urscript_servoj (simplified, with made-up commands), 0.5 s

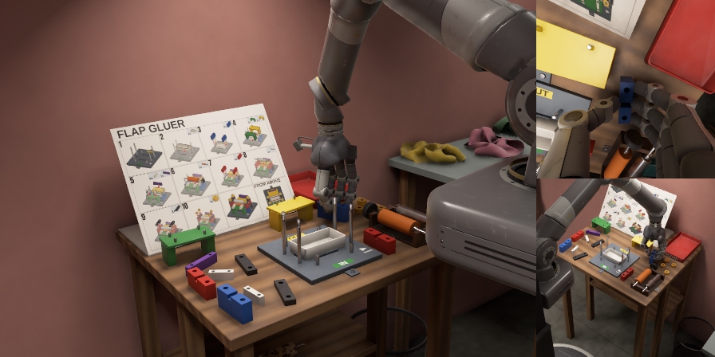R joints 6 57 -18 82 6 49 33, 670 -203 47, 1 -4 -100, 26 -97 5, 16, tips 0 -21 176, 30 20 178, 0 19 178, -30 19 178. Torso joints 797. Base. Camera -238 735 547, 74 -60 -32, -64 -77 -4
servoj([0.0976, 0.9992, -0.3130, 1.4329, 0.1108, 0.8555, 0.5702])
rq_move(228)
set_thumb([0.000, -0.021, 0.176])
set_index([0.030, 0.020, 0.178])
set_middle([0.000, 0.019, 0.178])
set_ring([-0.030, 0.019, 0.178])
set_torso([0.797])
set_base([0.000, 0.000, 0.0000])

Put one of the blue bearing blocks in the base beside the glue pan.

servoj([0.0134, 0.8178, -0.3833, 1.5715, 0.0794, 0.9286, 0.6533])
rq_move(253)
set_thumb([0.000, -0.007, 0.170])
set_index([0.030, 0.014, 0.176])
set_middle([0.000, 0.011, 0.176])
set_ring([-0.030, 0.011, 0.176])
set_base([0.000, 0.000, 0.0001])
